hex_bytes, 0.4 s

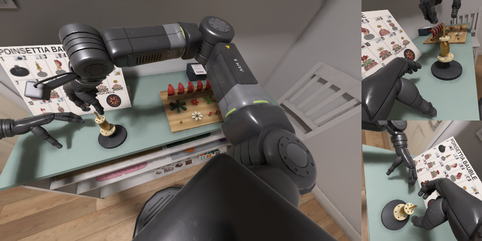R -271 315 271, -1 100 1, -91 -1 40, 50, tips 15 14 124, 24 79 126, 7 79 125, -10 40 66, -21 39 59. L -413 447 249, 54 84 -1, -46 29 -84, 96, tips 15 12 123, 21 -106 124, 4 -106 125, -13 -107 122, -28 -104 102. Base. Head -43 49. Camera 1308, 6 80 60, 100 -7 0

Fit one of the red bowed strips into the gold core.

7FD80175380080080079D800800800800800800800800800800800800800800800800800800800800800000800800800800800800800800800800800800800800800800800800800800
